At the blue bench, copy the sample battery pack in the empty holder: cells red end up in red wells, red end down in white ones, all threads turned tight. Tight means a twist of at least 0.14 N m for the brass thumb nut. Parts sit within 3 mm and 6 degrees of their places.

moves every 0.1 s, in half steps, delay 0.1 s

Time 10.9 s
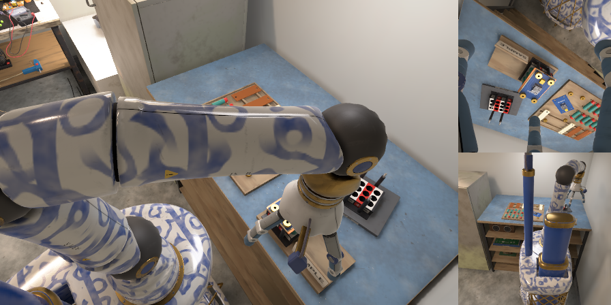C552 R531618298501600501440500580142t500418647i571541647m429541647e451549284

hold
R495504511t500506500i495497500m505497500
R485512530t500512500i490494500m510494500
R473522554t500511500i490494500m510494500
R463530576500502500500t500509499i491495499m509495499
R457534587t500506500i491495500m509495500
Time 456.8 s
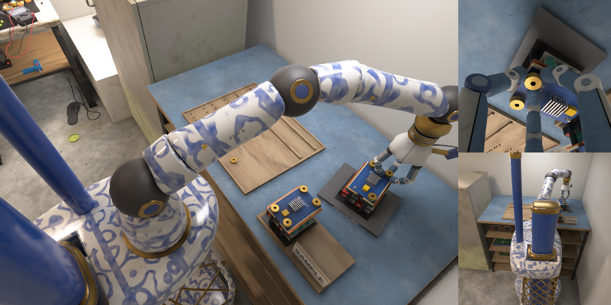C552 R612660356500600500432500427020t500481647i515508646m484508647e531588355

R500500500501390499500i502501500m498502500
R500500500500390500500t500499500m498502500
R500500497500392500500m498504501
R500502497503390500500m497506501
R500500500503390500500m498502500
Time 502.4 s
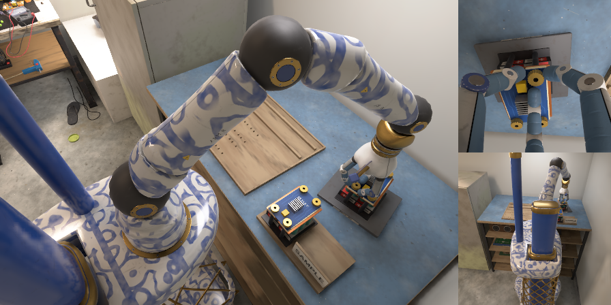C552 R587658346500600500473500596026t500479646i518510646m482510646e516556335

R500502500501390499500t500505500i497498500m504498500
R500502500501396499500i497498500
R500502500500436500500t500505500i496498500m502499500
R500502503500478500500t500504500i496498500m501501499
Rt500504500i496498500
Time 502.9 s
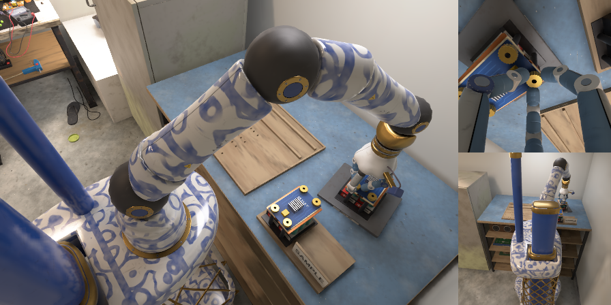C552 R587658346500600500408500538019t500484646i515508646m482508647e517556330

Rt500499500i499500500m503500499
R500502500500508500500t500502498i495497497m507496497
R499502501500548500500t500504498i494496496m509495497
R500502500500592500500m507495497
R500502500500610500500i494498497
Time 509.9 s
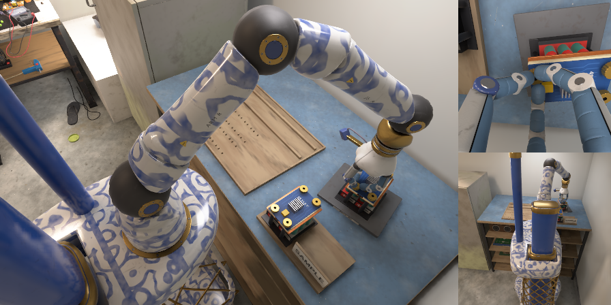C552 R587657347500600501599500515009t500491645i514500645m491511645e514558348

R500498497t500488502i506512501m490502501
R501498499i507509501m490502501
Ri504504501m495500501
Ri501501500m499499500
R500500500i499499500
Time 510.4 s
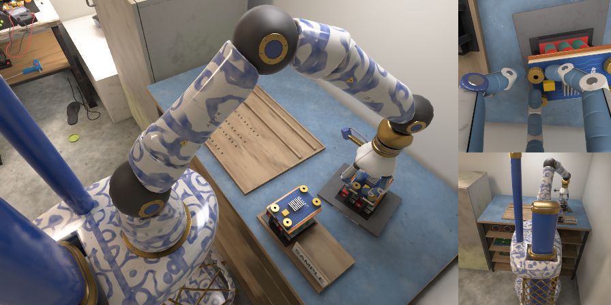C552 R587657347500600500599500513030t500478646i520512646m480511646e514558348

R500506500
R500512500
R500512500
R500510500
hold
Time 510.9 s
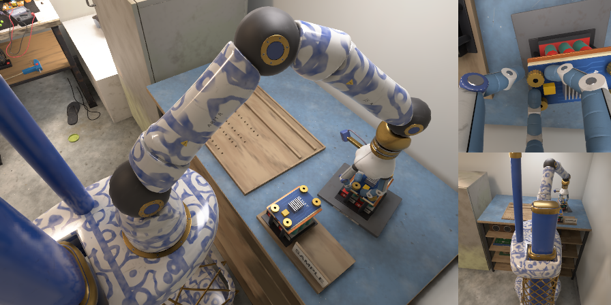C552 R587659347500600500599500513029t500478646i519511646m481511646e514559348

hold
Rm499501501
hold
Rt500502500i498499500m501500501
Rt500505500i496498500m504498500
hold
Rt500505500i496498500m505498500
Rt500505500i500500501m504498500
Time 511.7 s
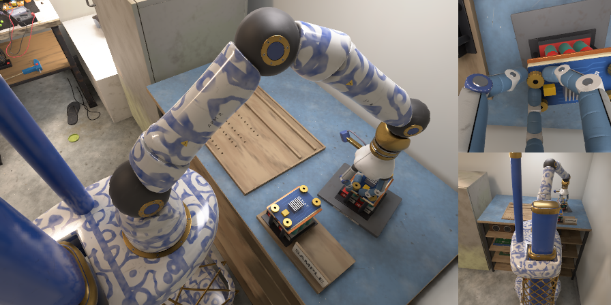C552 R587660347500600500599500513021t500482646i516510646m484509646e515559349

Rt500502500i501500500m504498500
Rt500503499i495497498m504498498
Rt500507496i488493494m509494494
Rt500511494i484491492m513492492
Rt500508496i488493494m510494494
R499500499500508500500i489493494m510495495
R499500496500544500500t500508496
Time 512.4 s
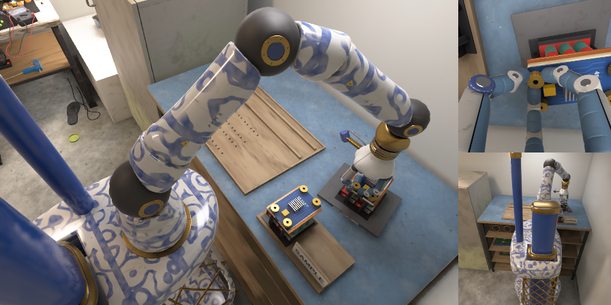C552 R587660347500600500599500513016t500485646i515509646m486507646e515559349

R497500494500582500500i488493494m511495495
R499500496497600500500t500509495i486494493m510494494
R497500497497598500500t500510495i482495492m509492494e493514533
R499500499500570500500t500512494i478497490m509490493
R501500499500538500500i477499490m508490494
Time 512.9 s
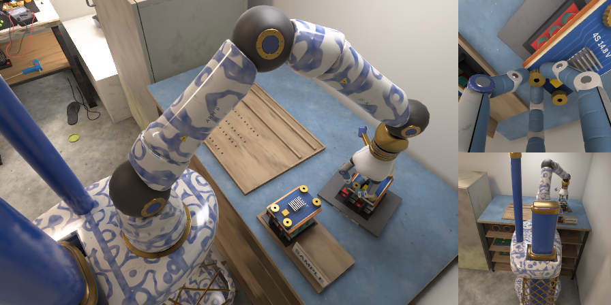C552 R586660346500600500584500446016t500485646i519504646m491509645e513561354

R501500499499522501500m507489494
R501500499499518501500i477500490
R500500497500514500500
R500500497499508499500
R500500497499506499500
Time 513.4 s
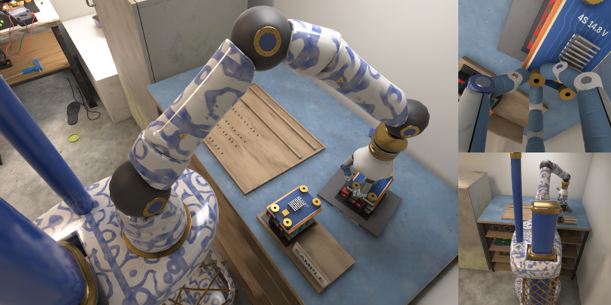C552 R586660347500600501569501427015t500485646i518505646m490508645e513562356

R501500496500506500500t501512494i477500490m508489494
hold
R501500496499502501500t501512494i476501490m507489494
hold
Rt501512494i476502490m507488494
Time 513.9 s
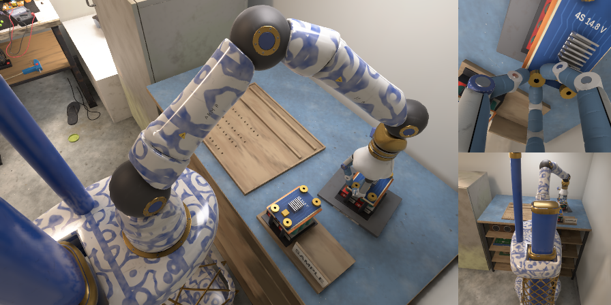C552 R586660347500600501566501425015t500485646i518505646m490508645e513562356

Rt501509496i482498493m506493496
Rt500503499i494500498m502497499
Rt500499500i501500500m500501500
Rt500499500i501501500m499501500
Rt500499499i501502500m498502500
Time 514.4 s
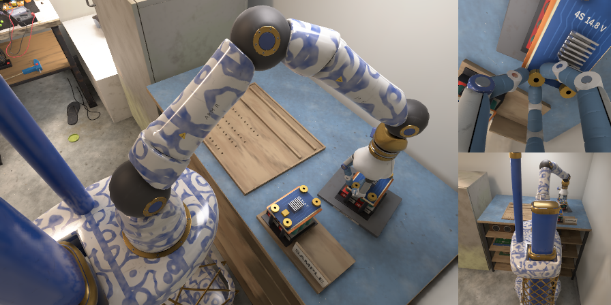C552 R586660346500600500565500424017t500483647i520504646m489507645e513562356

Rt500498499i501503500m497502500
Ri501504500
Ri501505500
R500500500500492500500
R503500503500462500500i501506501
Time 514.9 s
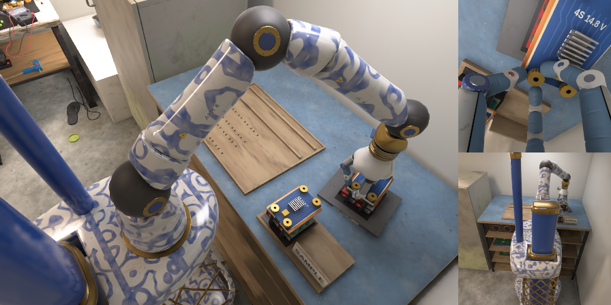C552 R586660346500600500566500425023t500481646i521504645m486510645e513562356

R506500503501432499500i501506501
R504500501501418499500i502504501
R501500501500414500500i504502502
R500502503500412500500
R500500500501418501500t500501501i499502501m499499501
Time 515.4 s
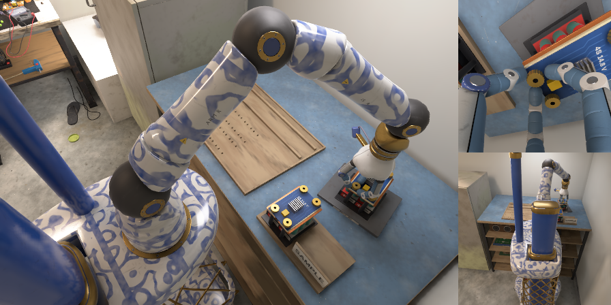C552 R587660346500600500598500481024t500481646i521511646m486510645e514560351

R500500500501450501500t500503501i496499500m501498501
R500500500500482500500t500504501i495498500m502498501
Rt500505500i495497500m503498501
R500500500t500500499i496497500m502499500
Ri498498500m500500499
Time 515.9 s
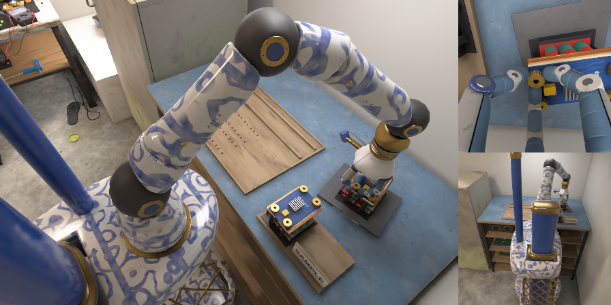C552 R587660346500600500599500513018t500484647i517510647m487508647e514559348

Rt500507497i494496496m507496496
Rt500513495i488494493m513492493
R499500499500506500500t500511496i489494494
R500500497500532500500e497504514
R499500496500558500500m511493494
R499500496499568501500i487495494m509493495
